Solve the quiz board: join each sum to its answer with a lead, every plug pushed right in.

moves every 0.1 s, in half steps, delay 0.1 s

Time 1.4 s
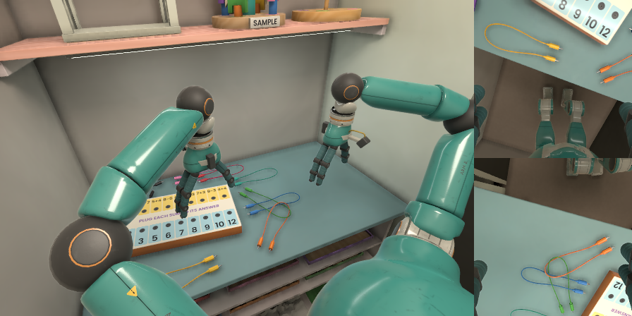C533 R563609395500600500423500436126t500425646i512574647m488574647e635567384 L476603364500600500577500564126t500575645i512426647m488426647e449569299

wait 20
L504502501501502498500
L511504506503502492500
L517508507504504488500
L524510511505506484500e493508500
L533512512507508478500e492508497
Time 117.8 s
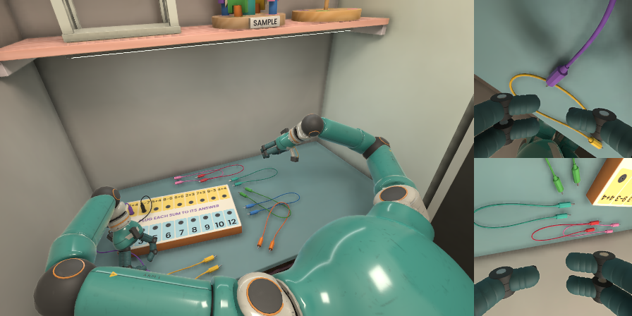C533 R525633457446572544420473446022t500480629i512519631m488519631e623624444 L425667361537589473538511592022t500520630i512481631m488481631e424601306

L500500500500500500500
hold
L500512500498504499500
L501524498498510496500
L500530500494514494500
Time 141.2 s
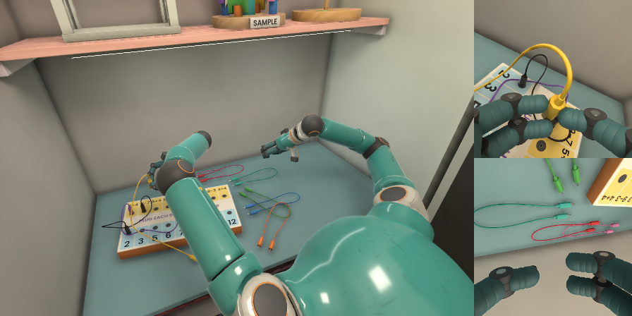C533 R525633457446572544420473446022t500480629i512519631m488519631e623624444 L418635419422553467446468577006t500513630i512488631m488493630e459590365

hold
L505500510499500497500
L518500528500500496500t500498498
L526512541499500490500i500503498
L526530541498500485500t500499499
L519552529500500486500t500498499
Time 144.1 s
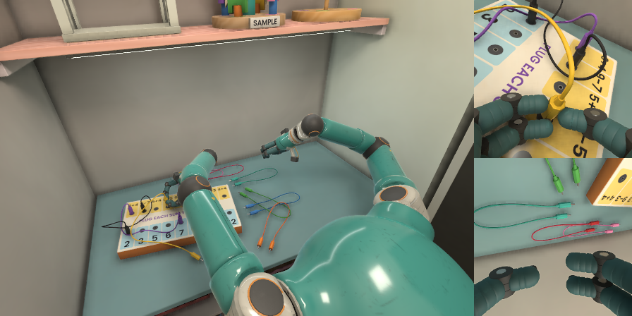C533 R525633457446572544421473446022t500480629i512519631m488519631e623624444 L424664429429562468442474577005t500513630i512488631m488493630e466610375

L501506503511500476500t500492495
L499506502512500474500i500510495m500501500
L499506502511500471500
L498504499511500471500t500491495i500511494m500501500
L498504499510500473500t500490493i500512493m500502499
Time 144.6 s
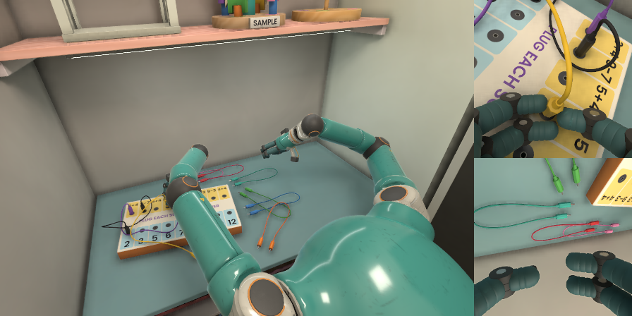C533 R525633457446572544421473446022t500480629i512519631m488519631e623624444 L425666429444579474437481575003t500512629i512487632m488497627e459608371

L500504500506500483500t500488492i500514492m500503498
Lt500487491i500515491m500504497
Lt500486490i500517490m500504497
Lt500484489i500518489m500504498
Lt500485489
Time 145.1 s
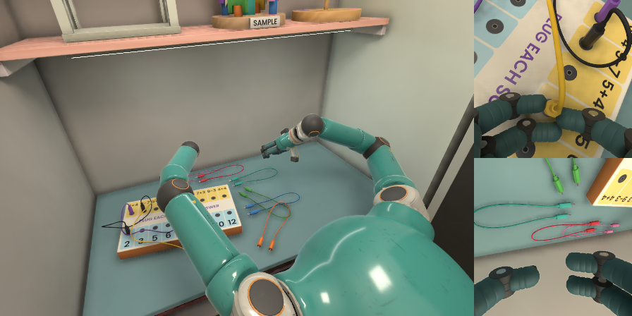C533 R525633457446572544421473446022t500480629i512519631m488519631e623624444 L425666429455587478435485575001t500511629i512487632m488501625e455607368

Lt500484489i500520489m500504498
L499504502497500498500m500504498
L499506502494500494500
L499512502494500494500
L500520500
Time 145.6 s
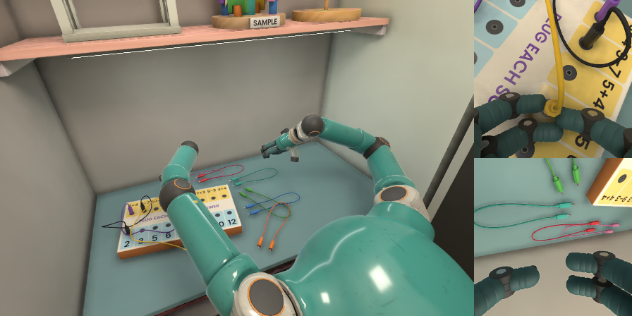C533 R525633457446572544420473446022t500480629i512519631m488519631e623624444 L424666429457587476435488575000t500511629i512486632m488502626e457608369

L500522500t500484489i500521487m500504497
L500524500
hold
Lt500486491i500518490m500503498
L502512501t500494497i500508497m500501499
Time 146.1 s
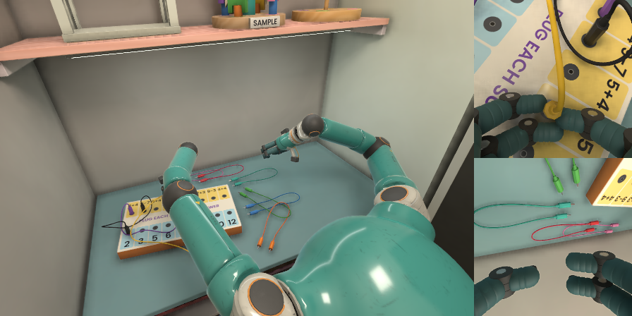C533 R525633456446572544421473446022t500480629i512519631m488519631e623624444 L424668429457587475435489575000t500511629i512487632m488502626e457610370

L502508501t500501500i500500501m500499500
L502502501t500502500i500498500m500498500
L500494500t500504500i500497500m500497500
L500482500t500505500i500496499m500496500e503486499
L500474500501500503500t500510501i500490499m500483503e504478500
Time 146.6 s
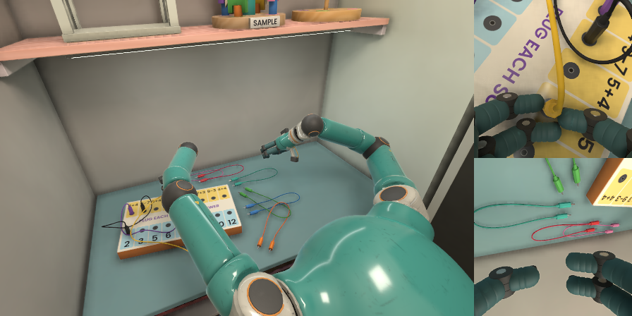C533 R525633457446572544420473446022t500480629i512519631m488519631e623624444 L424668429458587475435490575005t500514629i512484632m488500626e457610370

L502474497497500519500t500516502i500485499m500477504
L504478493493500541500t500512501i500490499m500479503
L506482490488502552500i500496499m500486502
L506482490489502555500
L504490493492502538500m500496501
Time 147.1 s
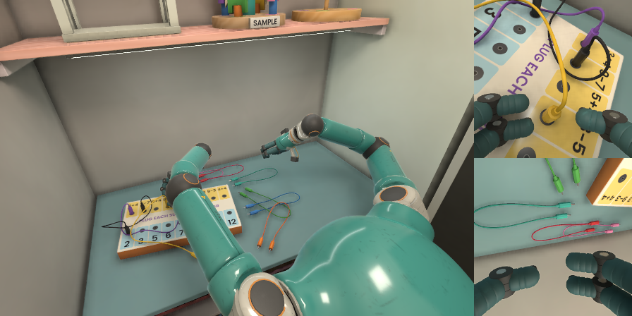C533 R525633457446572544420473446022t500480629i512519631m488519631e623624444 L425662428437573472439477576038t500528630i512472631m488476630e460605371

Lt500500499
hold
L500500500
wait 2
L511484505
L525464509
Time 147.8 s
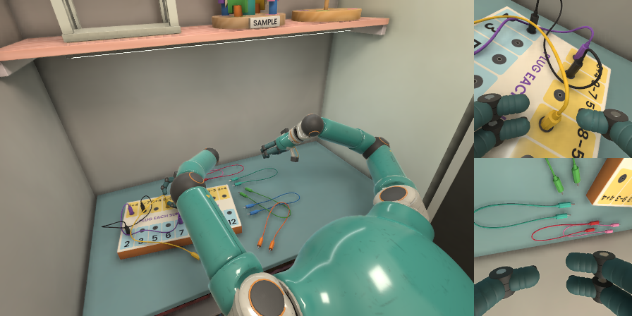C533 R525633457446572544421473446022t500480629i512519631m488519631e623624444 L425660427426560470444470578040t500529629i512472630m488472631e463605373

L541436517
L554416523
L560404524e557460515
L559412519503496499500t500495500i500504500m500504500
L546438494514484492500i500505500m500505500
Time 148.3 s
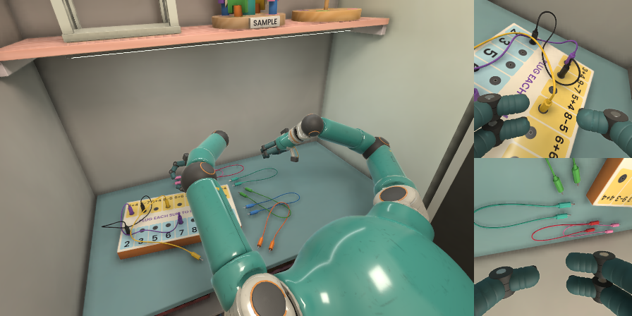C533 R525633457446572544420473446022t500480629i512519631m488519631e623624444 L437642431426560470444470578040t500529629i512472630m488472631e472598375

L531472463525470483500i500505500m500505500e480448475
L522490440531458477500t500497500i500505500m500505500e456434453
L525500428533452474500i500505500m500504500e436442440
L527506420529448473500t500498500m500503500e426460434
L527510417526446474500t500497500e421472426
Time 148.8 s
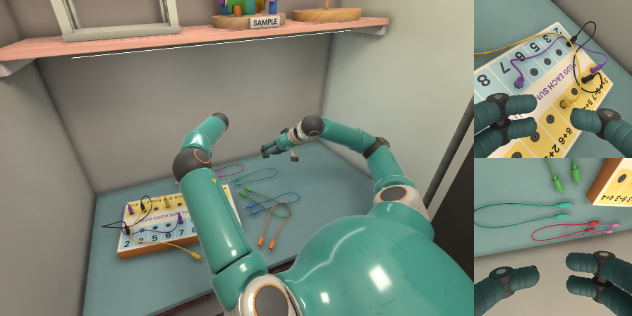C533 R525633457446572544421473445022t500480629i512519631m488519631e623624444 L447634421447578467420466550027t500523629i512479630m488479631e467584367

L526512415523444475500t500500499m500502500e422480422
L526514415519442474500t500496498i500505498m500505498e426490419
L529520414516440472500t500499500i500501500m500501500e429496414
L529526414511440471500t500499501i500499500m500499500e429510410
L527532413506440473500i500498501
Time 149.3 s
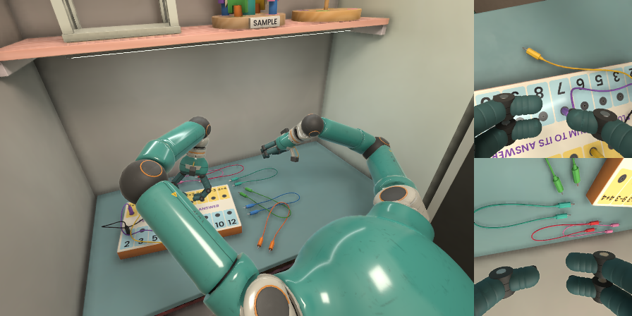C533 R525633457446572544421473445022t500480629i512519631m488519631e623624444 L456638398485593467402483495020t500520628i512483630m488483630e446578345

L526538415503440473500
L526546419501442472500
L523558422497442472500
L521574430491446473500e464538418
L518586442490452475500
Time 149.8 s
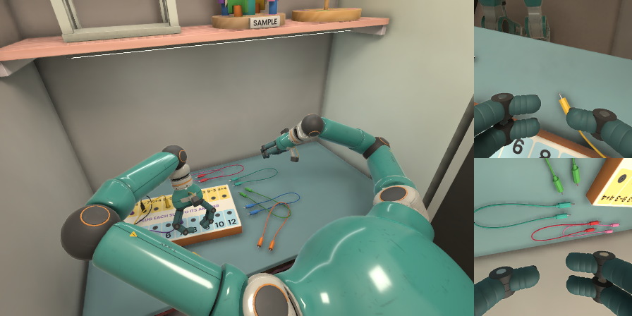C533 R525633457446572544421473445022t500480629i512519631m488519631e623624444 L465649375527593473418507443022t500520629i512481630m488481630e431586320

L510574466494470484500
L502554485497488493500
L502528497499496497500
hold
hold
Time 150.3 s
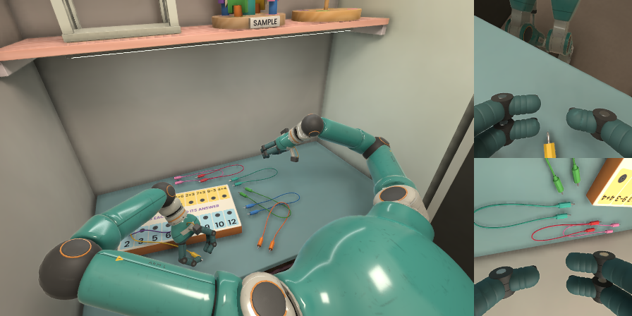C533 R525633457446572544420473446022t500480629i512519631m488519631e623624444 L468666367545586477436513424022t500520629i512481630m488481630e426594311

hold
L489514510503506499500
L480526520504510498500
L470530533505514496500
L464530538507516497500e503510540
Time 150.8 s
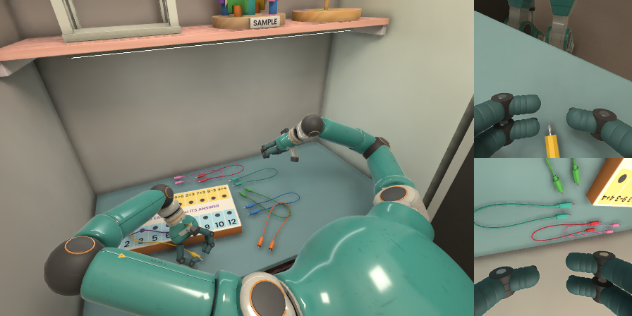C533 R525633457446572544420473446022t500480629i512519631m488519631e623624444 L465669370545586477433515428022t500520629i512481630m488481630e426595313

L471534531507512497500
L481534519506508499500
L490532508
L498526503
L500516500
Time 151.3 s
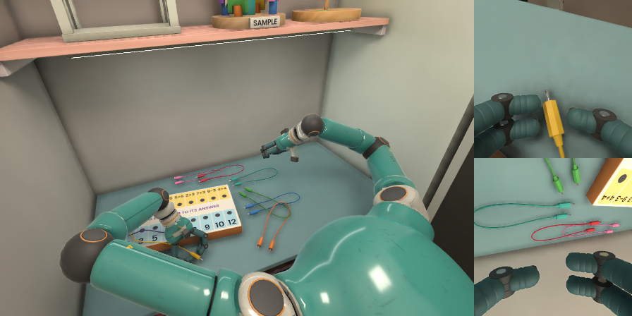C533 R525633457446572544421473446022t500480629i512519631m488519631e623624444 L459678376544586476427519434022t500520629i512481630m488481630e426599321

L500504500
L500500500
Lt500495500i500504500m500504500
Li500505500
Lt500495500i500505500m500505500
Lt500497500i500505500m500505500
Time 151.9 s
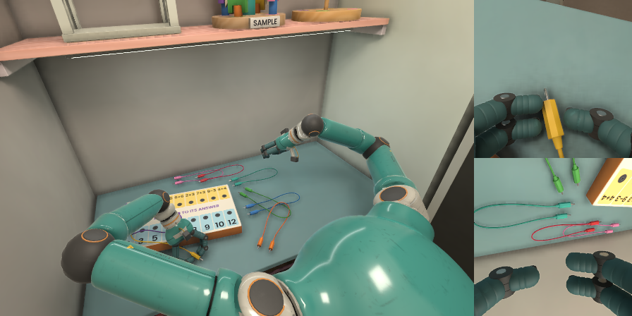C533 R525633457446572544421473446022t500480629i512519631m488519631e623624444 L459679376544587477427519434016t500517629i512484630m488484630e426600321

Lt500497500i500499500m500505500
Lt500499499i500502499m500501499
Lt500493495i500507496m500505497
Lt500488491i500512493m500510493
Lt500487491i500512493m500511493
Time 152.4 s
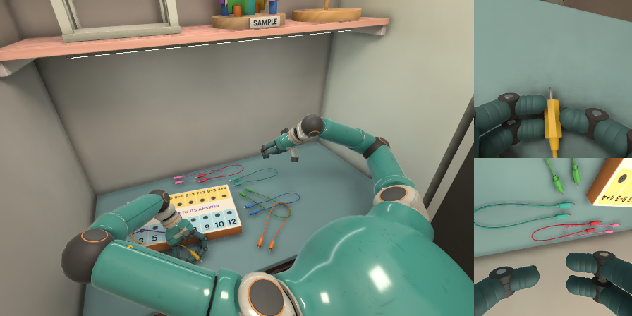C533 R525633457446572544421473446022t500480629i512519631m488519631e623624444 L459679376544587477427519434009t500514628i512487630m488488630e426600321

Lt500486492i500514493m500512494
hold
L500496500
L500494500t500487492
L500488500t500488493i500513493m500510495
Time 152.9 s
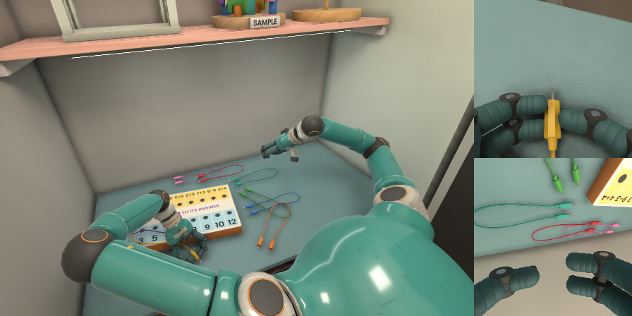C533 R525633457446572544421473446022t500480629i512519631m488519631e623624444 L459679376544587477427519434008t500513628i512487631m488489630e426600321

L500480500t500489494i500512494m500509496
L500462500t500490494i500511494m500508496
L500450500t500491494i500510494e504480490
L500466500t500491495i500509495m500507496e505480496
L500490500t500492495e501496498
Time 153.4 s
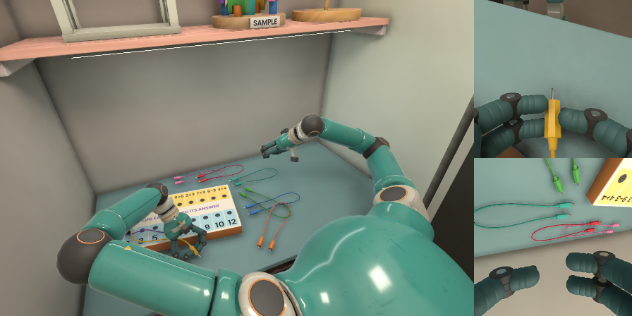C533 R525633457446572544421473446022t500480629i512519631m488519631e623624444 L459671376544587477427520434008t500513629i512488631m488489630e426597319

Le500500500
hold
hold
L506488494497498501500
L512482484496496502500
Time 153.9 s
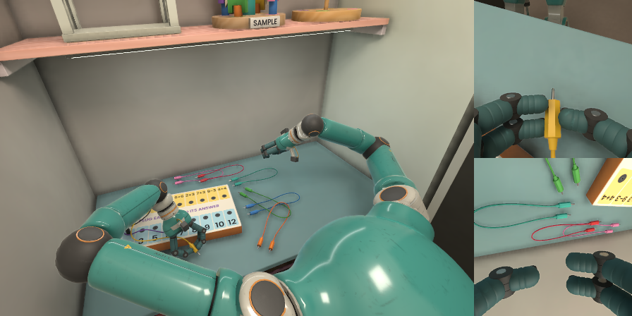C533 R525633457446572544421473446022t500480629i512519631m488519631e623624444 L459670376544587477427519434008t500513629i512488631m488489630e427596319

L525504468493492503500
L533534459491488504500
L524546470493490503500
L511544486
L503536495
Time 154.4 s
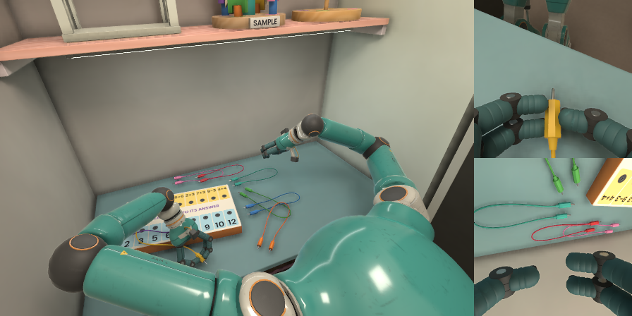C533 R525633457446572544421473446022t500480629i512519631m488519631e623624444 L465674369544586475432514428008t500513629i512488631m488489630e426597315

L501524498e501504510
L500512500t500493496m500506496
hold
hold
Lt500496498i500505497m500503498
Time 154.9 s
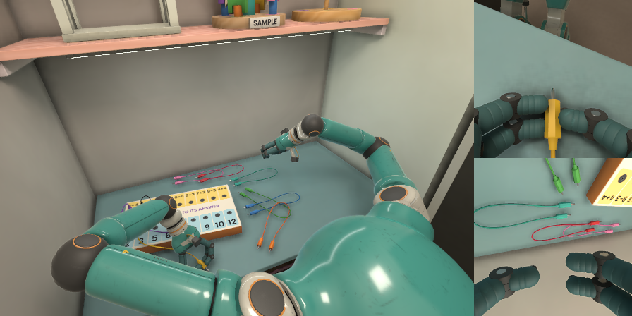C533 R525633457446572544421473446022t500480629i512519631m488519631e623624444 L465679368544586475432513428008t500513629i512488631m488489630e426598316

Lt500500501i500501500m500501500
Lt500502500i500498500m500499500
Lt500503500i500497500m500497500
Lt500504500i500495500m500496500
Lt500505500i500494500m500494500
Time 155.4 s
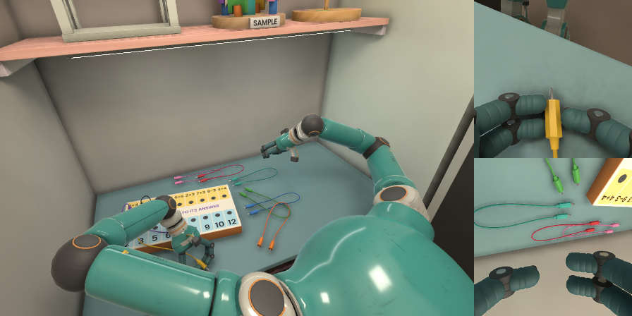C533 R525633457446572544421473446022t500480629i512519631m488519631e623624444 L465679368544586475432514428013t500516629i512486631m488487630e426598316

Lm500494500
Lm500496500
hold
hold
hold
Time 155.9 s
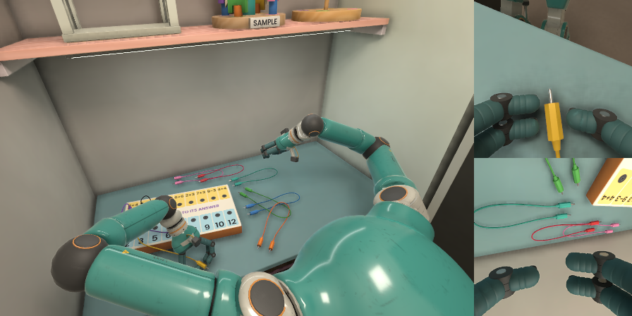C533 R525633457446572544421473446022t500480629i512519631m488519631e623624444 L465679368544586475432513428023t500520629i512481631m488481630e426598316

hold
L500498500
L499492502
L499480502
L496468502
L492446505
L488420507
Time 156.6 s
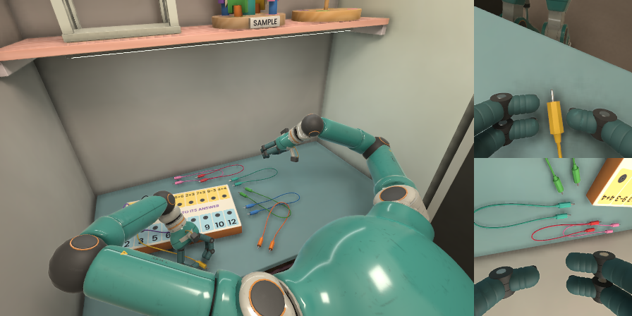C533 R525633457446572544421473446022t500480629i512519631m488519631e623624444 L465674368544586475432513428023t500520629i512481631m488481630e426597315

L490402505e510466485
L496396502
L499396502
L500398500497498501500
L500396500e512470496
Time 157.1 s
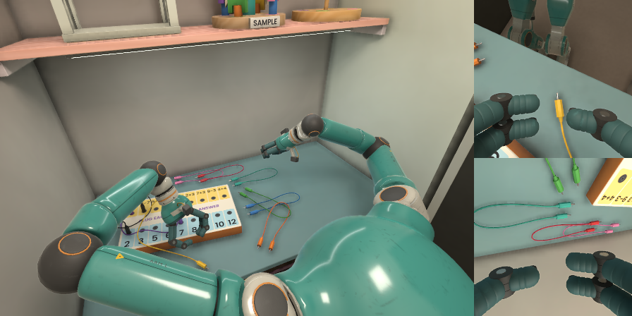C533 R525633457446572544421473446022t500480629i512519631m488519631e623624444 L463647369544587475432514428023t500520629i512481631m488480630e428589311

L502398501e514468500
L502412501e508482505
L500438500e504492505
L500464500e502496504
hold
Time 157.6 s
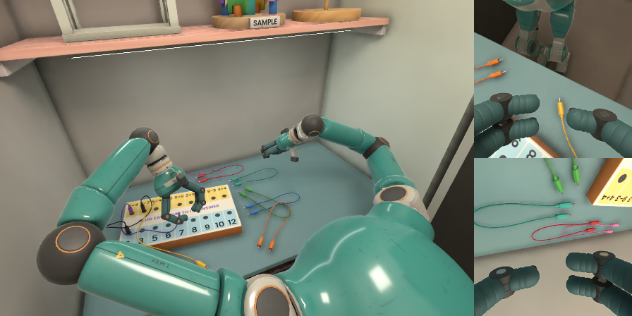C533 R525633457446572544421473446022t500480629i512519631m488519631e623624444 L463624369544586475433513427023t500520629i512481631m488480630e430584310

L500498500
hold
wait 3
L499504502502502501500
L500508504502502504500
L499516509504504509500e497508508
